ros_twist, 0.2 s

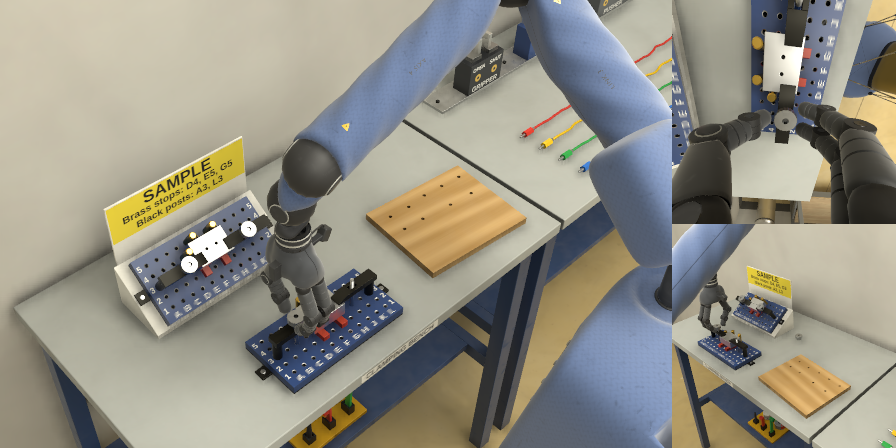R 578 198 961, 0 0 -100, -99 -13 0, 34, tips 0 -29 177, 15 28 178, -15 27 178. Base. Camera -259 766 2155, 57 -44 -70, -61 -79 1

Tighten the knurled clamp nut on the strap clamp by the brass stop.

twist: {linear: {x: -0.003, y: 0.002, z: 0.001}, angular: {x: 0.03, y: -0.03, z: 1.83}}
gripper: {position: 0.034}
thumb: {thumb_x: 0.000, thumb_y: 0.000, thumb_z: 0.000}
index: {index_x: 0.000, index_y: 0.000, index_z: 0.000}
middle: {middle_x: 0.000, middle_y: 0.000, middle_z: 0.000}
cmd_vel: {linear: {x: 0.000, y: 0.000}, angular: {z: 0.00}}
